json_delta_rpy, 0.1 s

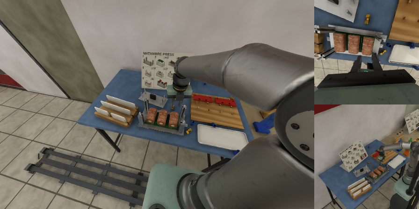R 392 145 1013, 0 0 -100, 21 -98 0, 30. Base. Head 12 50. Camera 8 166 1449, 63 14 -76, 22 -98 0

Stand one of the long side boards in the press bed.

{"arm": {"position": {"x": -0.5, "y": 16.7, "z": 11.9}, "rotation": {"roll": 0.0, "pitch": 0.0, "yaw": 4.3}}}
